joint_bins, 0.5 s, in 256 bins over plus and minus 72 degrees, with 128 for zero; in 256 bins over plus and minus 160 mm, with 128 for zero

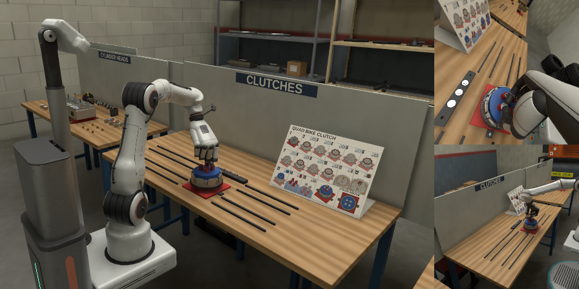R joints -28 15 94 -55 107 96, 539 161 118, 3 18 -98, -14 -97 -18, 0, tips 25 52 155, 26 80 156, 9 62 90, -14 59 80, -31 59 73. Torso joints 389. Base. Camera -380 -932 755, 62 69 -36, 75 -66 2

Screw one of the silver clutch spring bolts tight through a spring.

139 144 106 144 161 193 0 128 128 128 128 128 128 128 129 127 128 128 128 128 128 128 128 128 128 128
